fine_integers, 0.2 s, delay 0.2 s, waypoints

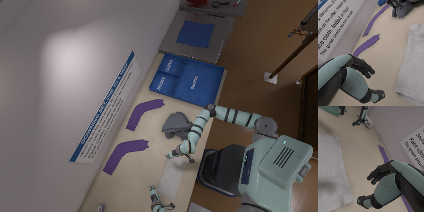R 500 86 132, 1 0 -100, 82 57 1, 39, tips 12 14 105, 18 65 105, 3 65 105. L 528 333 123, 0 -1 -100, -82 57 0, 39, tips 13 -14 104, 18 -65 105, 3 -65 105. Base. Camera 462 163 1213, 22 -33 -92, -92 -37 -10
50035,8624,13164,14554,27767,98,3859,1240,1368,10464,1765,6476,10520,307,6497,10504,52793,33325,12289,14587,-27800,73,3874,1260,-1370,10426,1766,-6467,10517,298,-6541,10502,0,0,0

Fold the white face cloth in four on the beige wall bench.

48491,7834,13655,12216,28912,6,3989,1251,1365,10465,1759,6393,10518,307,6594,10504,52665,33848,12737,12286,-28907,5,3924,1271,-1366,10426,1762,-6386,10514,300,-6565,10500,8,0,0
